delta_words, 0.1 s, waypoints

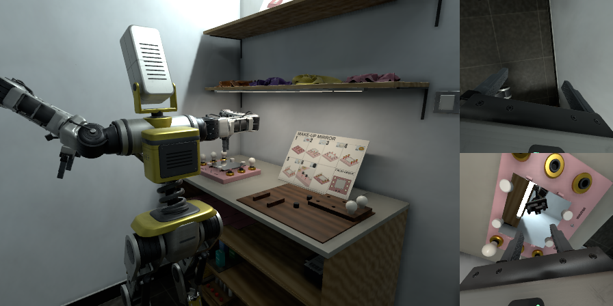R -28 344 1601, 0 100 0, -24 0 -97, 54. L -704 325 1090, -33 94 -10, -29 0 96, 110. Base. Camera 493, 0 22 97, 100 1 0

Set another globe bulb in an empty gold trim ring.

R right 0 tipaway 0 L right 0 tipaway 0 B502500460
